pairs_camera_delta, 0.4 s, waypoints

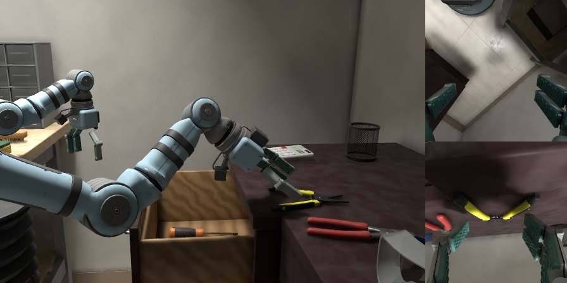R 157 86 767, 78 58 23, -3 -33 94, 89. L -389 45 1150, -1 97 25, -77 -17 62, 120. Camera 554, 1 -97 -25

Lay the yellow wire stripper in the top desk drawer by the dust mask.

R: position x=+12 y=-3 z=-17 rotation rx=-1.8 ry=-12.4 rz=+10.9 grip=-35 | L: position x=+0 y=+0 z=+0
